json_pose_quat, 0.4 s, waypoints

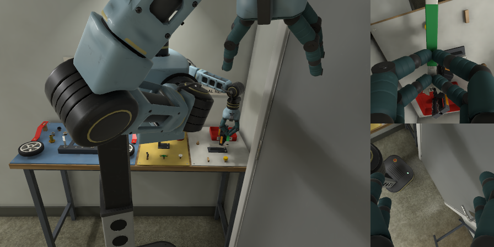R 139 -399 658, 43 29 -86, 71 -70 12, 112, tips 19 -66 131, 19 66 131, -19 66 131, -19 -66 131. L 453 186 156, 0 0 -100, -86 51 0, 0, tips 19 7 128, 19 -8 129, -19 -7 129, -19 7 128. Base. Camera -113 -715 731, 31 83 -46, 95 -32 6
{"right": {"position": [0.139, -0.399, 0.658], "rotation": [0.048, -0.883, -0.387, -0.262], "gripper": 0.112, "thumb": [0.019, -0.066, 0.131], "index": [0.019, 0.066, 0.131], "middle": [-0.019, 0.066, 0.131], "ring": [-0.019, -0.066, 0.131]}, "left": {"position": [0.453, 0.186, 0.156], "rotation": [0.001, 0.494, -0.869, 0.002], "gripper": 0.000, "thumb": [0.019, 0.007, 0.128], "index": [0.019, -0.008, 0.129], "middle": [-0.019, -0.007, 0.129], "ring": [-0.019, 0.007, 0.128]}, "base": [0.000, 0.000, 0.000]}

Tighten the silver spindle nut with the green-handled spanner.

{"right": {"position": [0.141, -0.398, 0.657], "rotation": [0.049, -0.883, -0.387, -0.262]}, "left": {"position": [0.551, 0.221, 0.131], "rotation": [0.002, 0.625, -0.781, 0.004], "thumb": [0.019, -0.022, 0.105], "index": [0.019, 0.034, 0.088], "middle": [-0.019, 0.034, 0.087], "ring": [-0.019, -0.034, 0.088]}}
